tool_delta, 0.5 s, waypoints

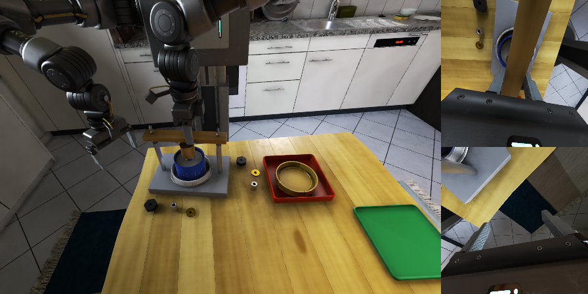R -347 443 471, 0 100 0, -52 0 -86, 110. L -98 362 463, 0 100 0, 10 0 99, 37. Base. Camera 1324, -2 66 75, 100 3 0

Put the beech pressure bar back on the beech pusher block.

R500500500 L500500513500500500488 B500500500
